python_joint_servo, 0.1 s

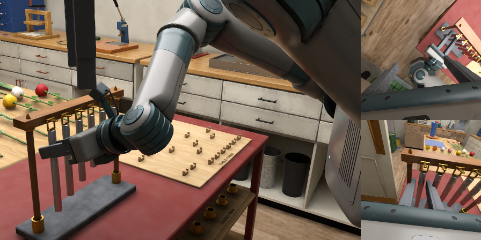R joints 116 -12 -120 86 -118 93 -55, 734 67 210, 82 -41 -40, -45 -89 0, 28. L joints 133 27 -106 72 -56 106 -111, 620 207 418, 0 -1 -100, 42 -91 0, 128. Torso joints 670. Base. Camera 431 755 550, 6 -94 -35, -100 -8 5
right.servo_j([2.024, -0.211, -2.102, 1.500, -2.059, 1.619, -0.961])
right.gripper.move(0.028)
left.servo_j([2.317, 0.476, -1.850, 1.252, -0.970, 1.851, -1.938])
left.gripper.move(0.128)
torso.move(0.670)
base.move(0.000, 0.000, 0.000)

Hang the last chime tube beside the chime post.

right.servo_j([2.031, -0.225, -2.091, 1.520, -2.046, 1.642, -0.941])
